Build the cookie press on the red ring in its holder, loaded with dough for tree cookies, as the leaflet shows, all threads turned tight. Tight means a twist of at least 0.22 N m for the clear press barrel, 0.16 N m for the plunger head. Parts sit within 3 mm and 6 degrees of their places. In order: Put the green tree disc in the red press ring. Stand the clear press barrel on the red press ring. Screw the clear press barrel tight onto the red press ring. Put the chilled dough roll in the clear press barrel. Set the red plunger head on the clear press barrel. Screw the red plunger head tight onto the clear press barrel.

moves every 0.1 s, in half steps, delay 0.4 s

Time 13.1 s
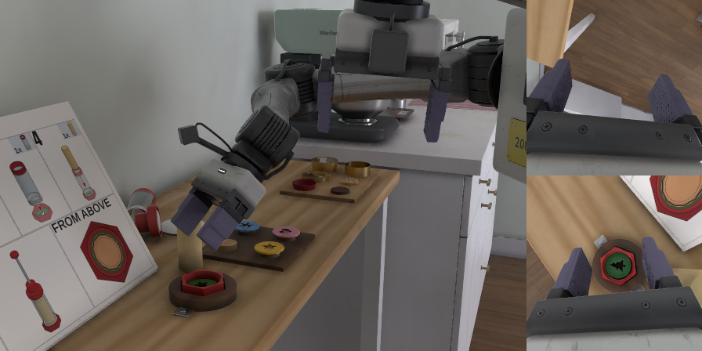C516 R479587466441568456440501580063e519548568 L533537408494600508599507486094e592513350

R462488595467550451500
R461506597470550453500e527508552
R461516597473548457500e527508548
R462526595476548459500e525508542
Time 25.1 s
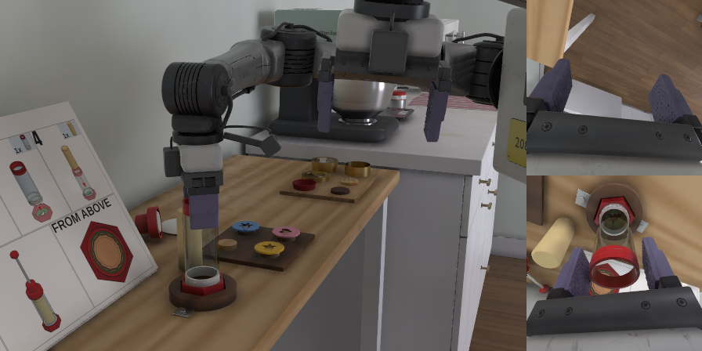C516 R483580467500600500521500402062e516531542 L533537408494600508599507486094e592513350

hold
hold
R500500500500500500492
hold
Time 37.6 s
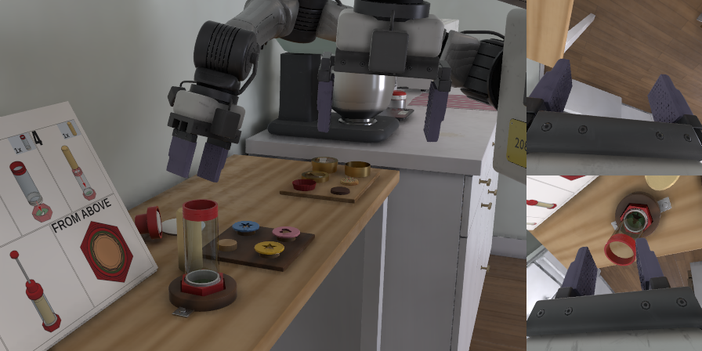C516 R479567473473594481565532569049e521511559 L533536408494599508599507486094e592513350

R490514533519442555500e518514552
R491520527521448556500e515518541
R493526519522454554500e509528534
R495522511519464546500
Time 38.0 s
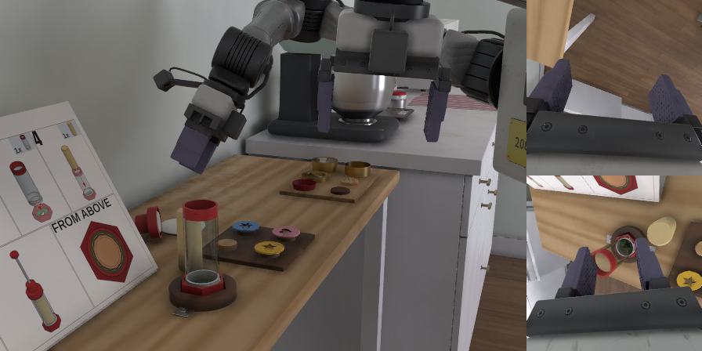C516 R476565483453581466501540592049e525513574 L533537408494599508599507486094e592513350

R495518504516474535500
R497512501509486518500
R500504500502496505500
hold
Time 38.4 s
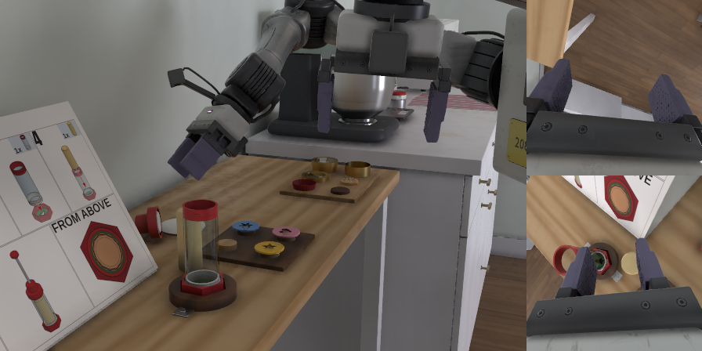C516 R474569489438564455452515586049e528517584 L533537408494599508599507486094e592513350

hold
R498524499
R496548500501500498497
R498552499e490532493
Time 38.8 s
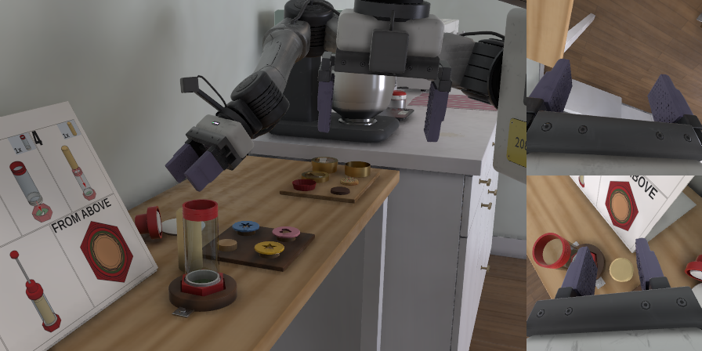C516 R473572489434557451440500580049e528521586 L533536408494600508599507486094e592512350

R500542500500500500500e494522495
R500534500
R500528500500500500497
R500514500
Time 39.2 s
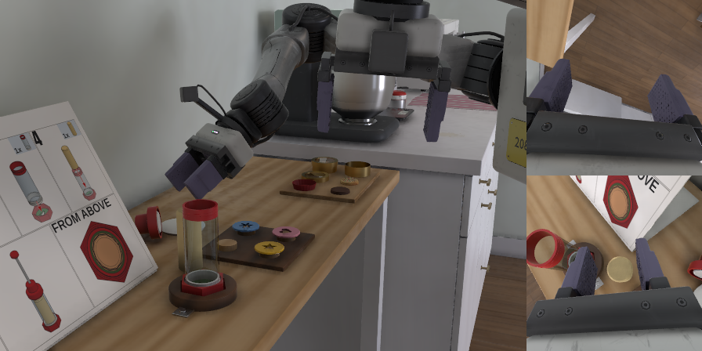C516 R473576489434557451440500580049e527525586 L533537408494600508599507486094e592513350

R500506500500500500497
hold
R500498500500500500497
hold
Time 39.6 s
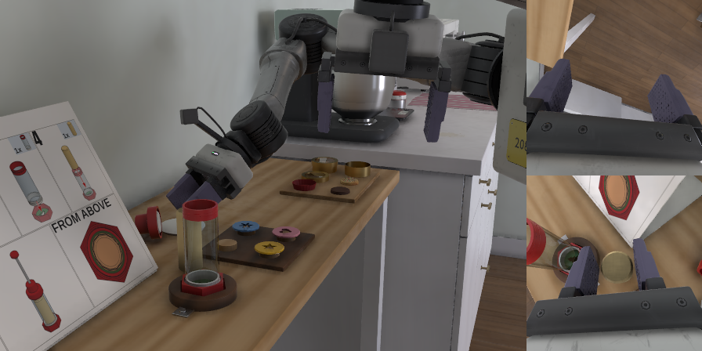C516 R473585489434557451440500580044e526529585 L533537408494600508599507486094e592513350

R500500500500500500497
hold
hold
R500500500500500500497
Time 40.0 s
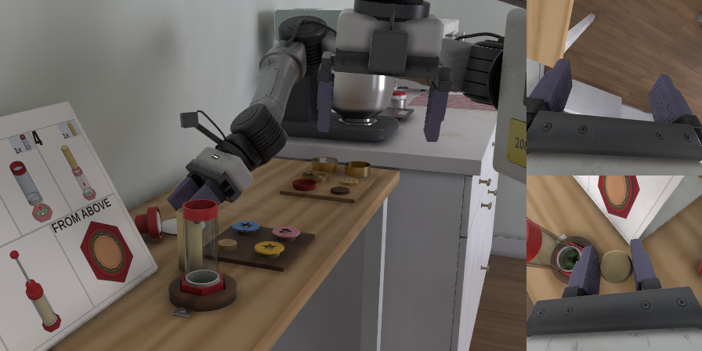C516 R473586489434558451440500580039e526530585 L533536408494600508599507486094e592513350

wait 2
R500488500500500500497
R500474500
R503458499e505468503
R508444497e509458505
R519428494500500500497e512450504
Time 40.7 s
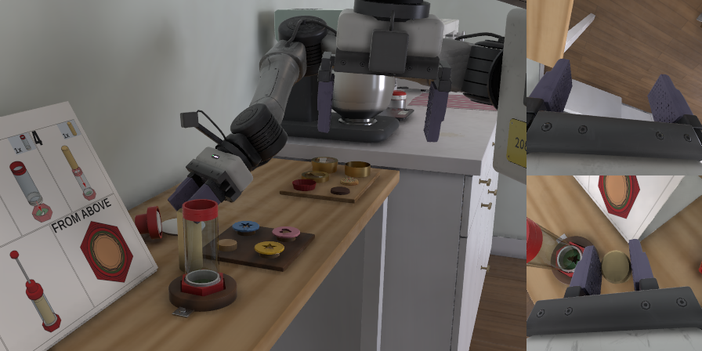C516 R473585489435558451440500580035e526530585 L533537408494600508599507486094e592513350

R530418490e514446503
R539410482e514442498
R543410473e513440489
R541412460e508440475
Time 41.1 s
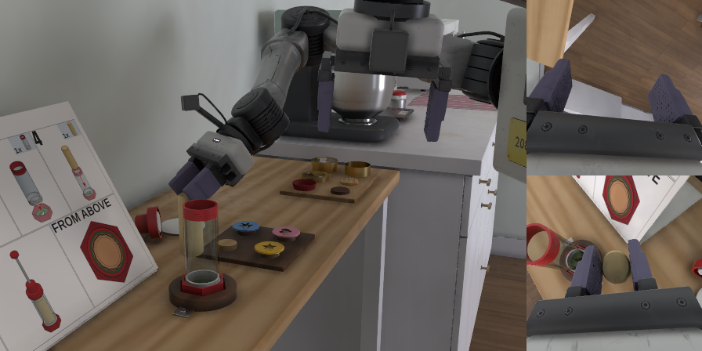C516 R474577489435557451440500580034e527524585 L533537408494600508599507486094e592512350

R531416448e503442463
R511426436e495448444
R487442428e487460433
R471474433e482482434
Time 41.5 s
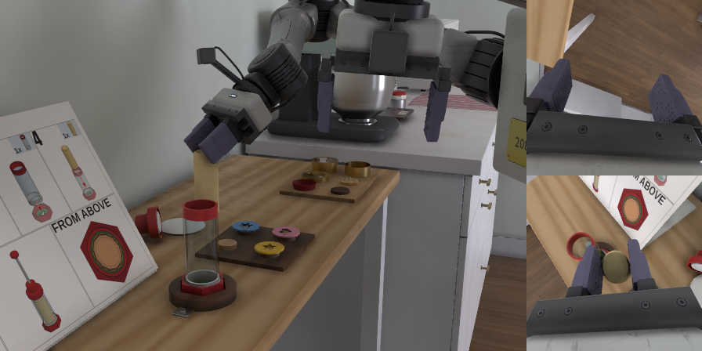C516 R481561486435558451440500580033e530511585 L533537408494599508599507486094e592512350

R467506450e480504447
R478528473e483516471
R493532492
R497520501
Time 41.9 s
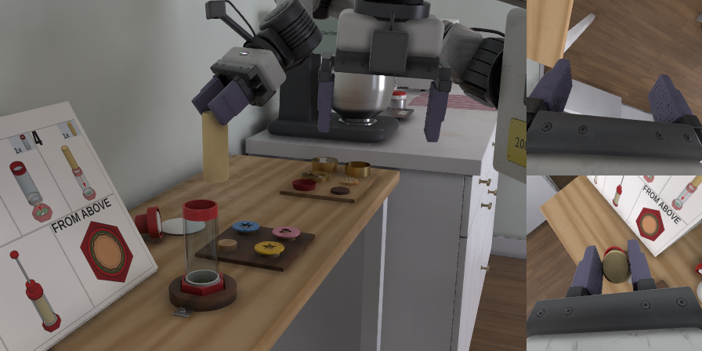C516 R485544474435558451440500580032e529500574 L533537408494600508599507486094e592512350

R499506502
hold
hold
R500508500
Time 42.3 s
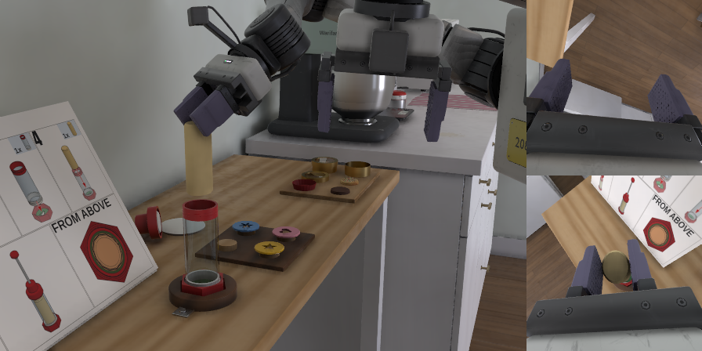C516 R480547465435558451440500580032e526502566 L533536408494600508599507486094e592512350

R500516500
R500520500500498500500
R500522500
R500530500
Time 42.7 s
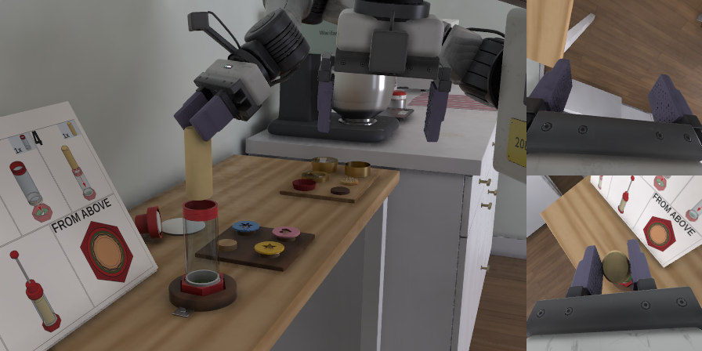C516 R480547465435558451440500580032e526503566 L533537408494600508599507486094e592512350

R500538500e491520495
R500548500e490524493
R500556500e488534494
R500554500e488536496
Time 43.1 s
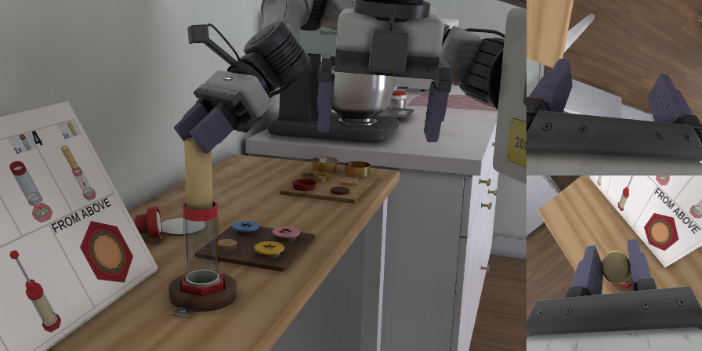C516 R480552465435558450439500580032e525506566 L533537408494600508599507486094e592512350

R500546500e490532497
R500536500e493524496
R499524502
R499514502
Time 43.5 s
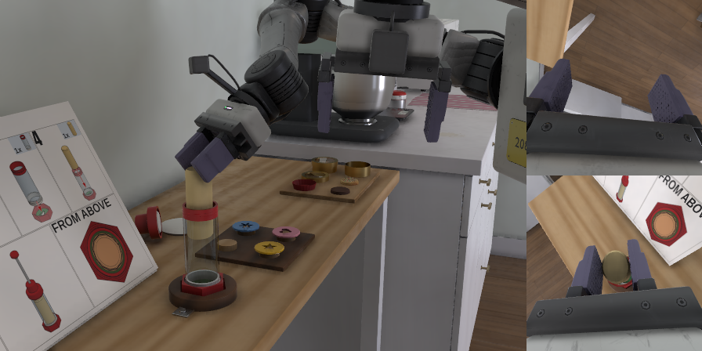C516 R480562465435558450439500580032e522512565 L533537408494600508599507486094e592513350

R500506500
hold
R500500500
hold
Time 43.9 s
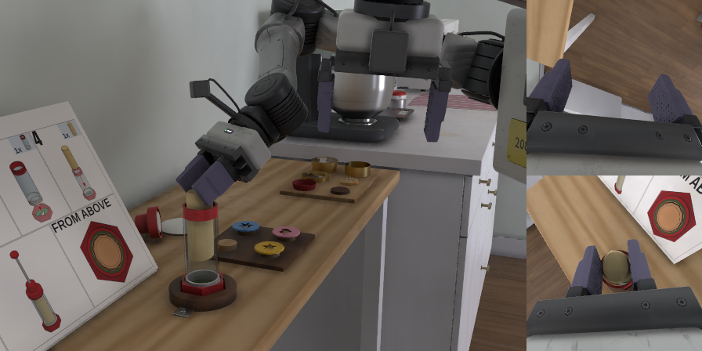C516 R480570465435558450439500580032e521517565 L533537408494600508599507486094e592513350

hold
R500500500500500500520
hold
hold
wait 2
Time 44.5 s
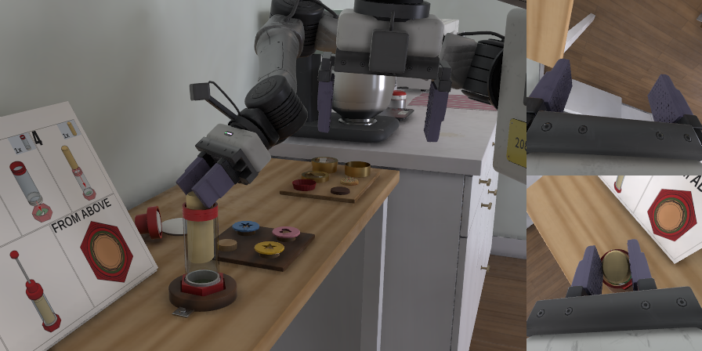C516 R480571465435558450439500580032e520518565 L533537408494600508599507486094e592513350

hold
hold
hold
R502492505519488503500
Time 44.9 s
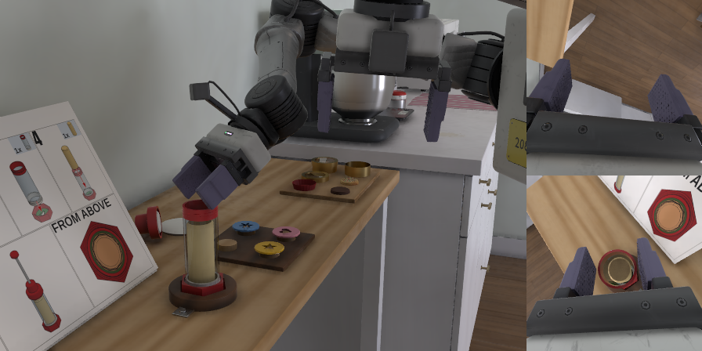C516 R480571465435558450440500580053e520518565 L533536408494600508599507486094e592513350

R503486513536474505500
R501482528549460505500e527410491
R502486544555452503500e535404493
R500490556552450504500e539412498
R498498562546452503500e536430500
R493500562542454501500e523466516
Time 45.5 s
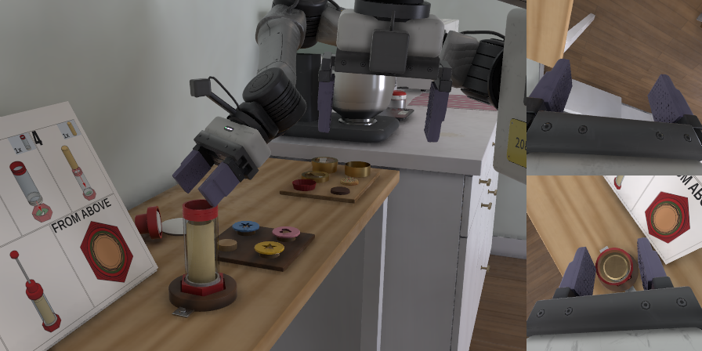C516 R480570466437561452435492575052e522512564 L533537408494600508599507486094e592513350

R486504562538454501500e504518545
R484508566537452499500e493556566
R479512572535448498500e488578568
R470516579536440496500e489586562
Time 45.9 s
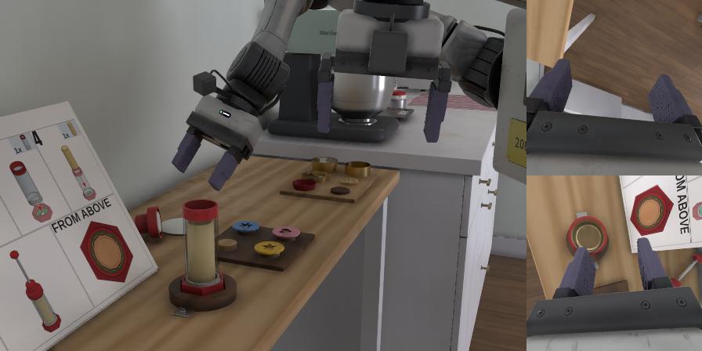C516 R480568478452578459413465535052e530494564 L533537408494600508599507486094e592513350

R461520584537436494500e491570540
R453524582535432493500
R447528576531428491500
R443532572528424490500
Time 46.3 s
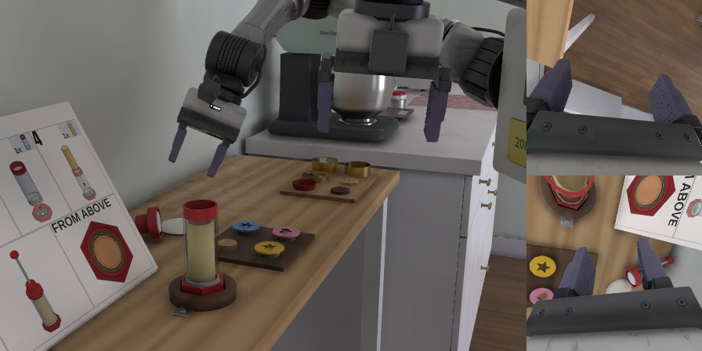C516 R476569492466588467408461493052e529503576 L533537408494599508599507486094e592513350

R442532565525424486500
R445534555522422484500
R450536544518422482500
R461536532514426482500
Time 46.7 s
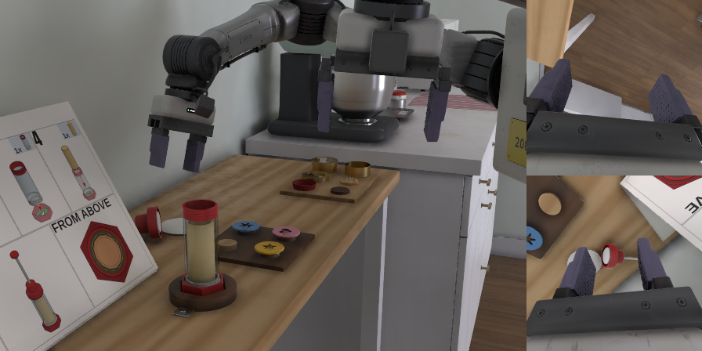C516 R466574510485596478424475440052e527515580 L533536408494599508599507486094e592512350

R474532520509434482500
R487526511508446484500
R495518504505462489500
R499508502503482495500
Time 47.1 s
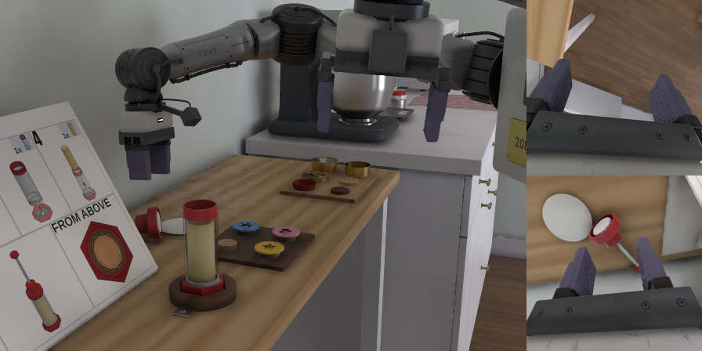C516 R455581522506599491468494406052e520524570 L533537408494600508599507486094e592512350

hold
hold
hold
R485520494500504500506
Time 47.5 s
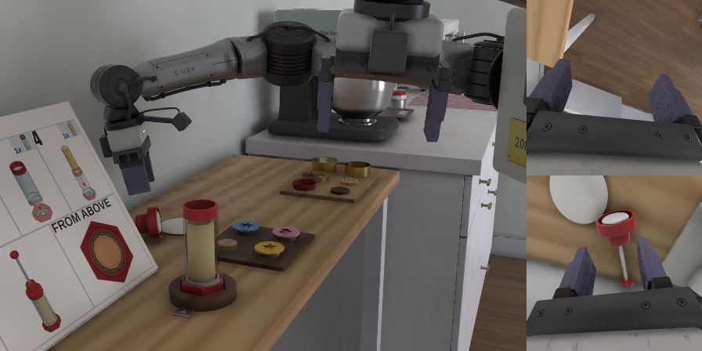C516 R451587525519598501505500400052e517532557 L533536408494600508599507486094e592512350

R473540491499506502500
R482562491499506502500
R496572495500504500500
R504566500
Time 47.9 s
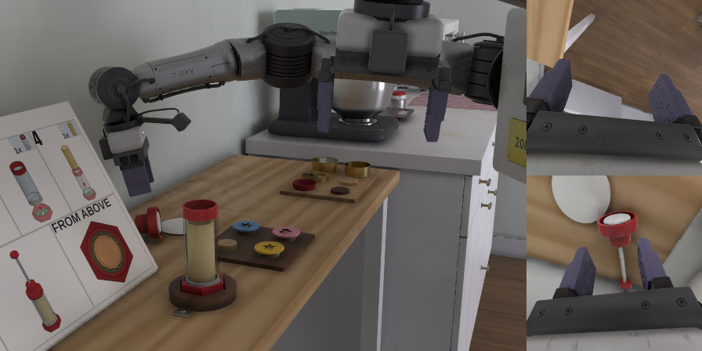C516 R451587526520598502509500400052e517532556 L533537408494600508599507486094e592512350

R505550498
R504536500
R504526500
R504514502
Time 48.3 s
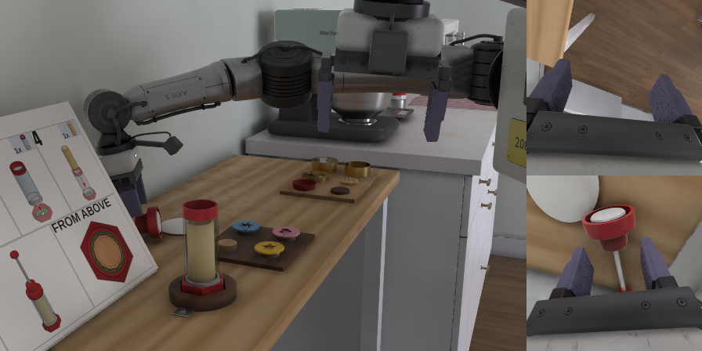C516 R448599524520598501505500400058e515541548 L533536408494600508599507486094e592512350

hold
hold
R499498497500500500468
hold
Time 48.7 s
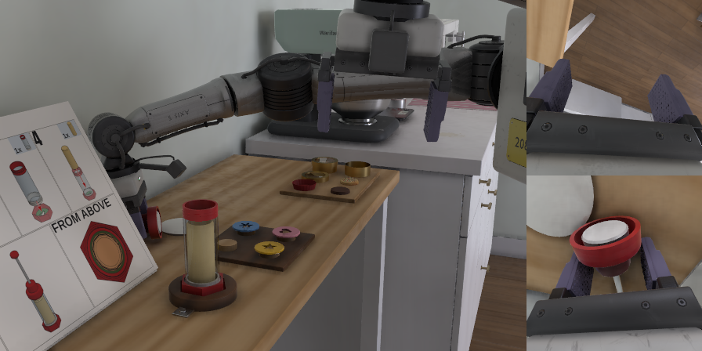C516 R449608524520598501505500400058e516545548 L533536408494600508599507486094e592512350

R500500500
hold
hold
hold
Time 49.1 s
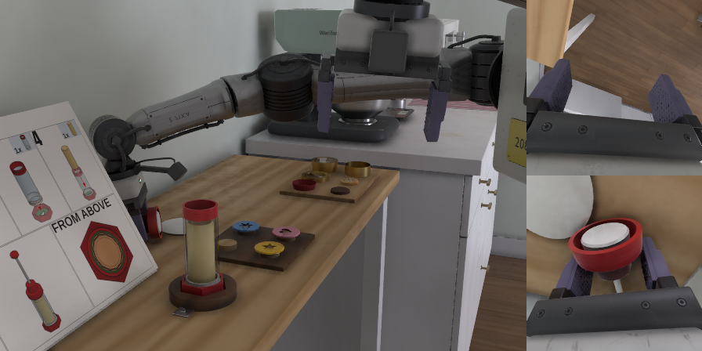C516 R449608524520598501505500400058e516546548 L533537408494600508599507486094e592512350

hold
hold
hold
hold
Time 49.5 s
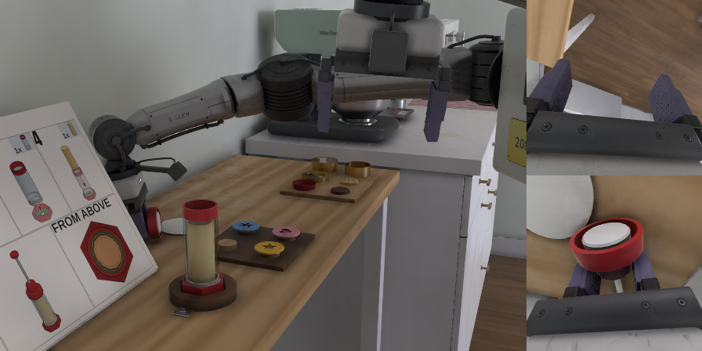C516 R449608524520598501505500400037e516546548 L533537408494600508599507486094e592512350

R507480499
R519460498499500502500e503454547 Le500500500
R536454500494498504500
R555462499489494503500
R571464494483490507500
R581464487472484510500
R586460481465478516500
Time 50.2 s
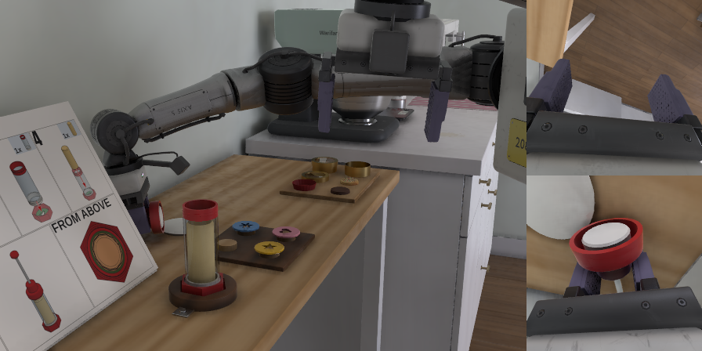C516 R451604524519598501505500400036e516541553 L533536408494600508599507486094e592512350

R591456477460476520500e554484609
R593454472461476523500e556488596
R593452464462474526500
R585450456462474530500
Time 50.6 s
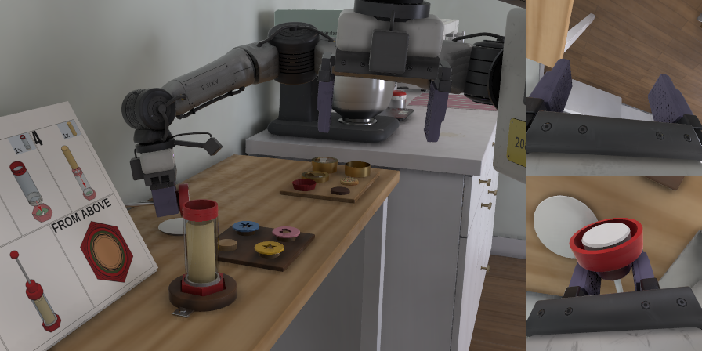C516 R465596522514598490513488402036e522532576 L533536408494599508599507486094e592513350

R578446448460476534500
R570442437460476538500
R554442426460474542500
R533442418460476547500e502502501
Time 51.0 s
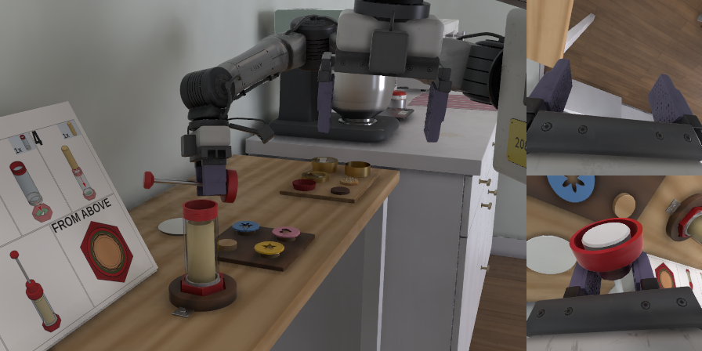C516 R485587516502593464534466413036e533529597 L533537408494599508599507486094e592513350

R510444411460480551500e486502484
R489446407461482554500e472508467
R467452407464484556500
R451458407466488557500
